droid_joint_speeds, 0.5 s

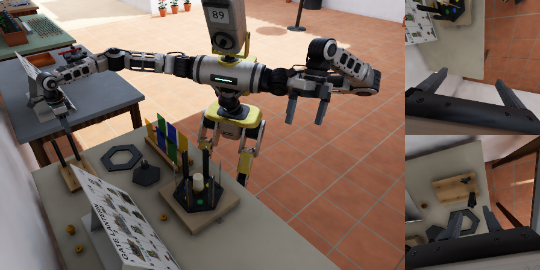R joints 114 63 -122 49 -75 89 12, 464 -583 213, 0 0 -100, -49 -87 0, 46. L joints 154 78 -110 118 -73 104 -94, 349 339 402, 39 0 -92, -65 71 -27, 110. Torso joints 356. Base. Camera 1082 314 873, -72 -31 -62, -38 92 -1

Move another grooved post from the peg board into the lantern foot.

[-0.01, -0.01, 0.00, -0.02, 0.01, 0.00, 0.00, 0.58, 0.00, 0.00, 0.00, 0.00, 0.00, 0.00, 0.00, 0.00, 0.000, -0.001, 0.000, 0.008]
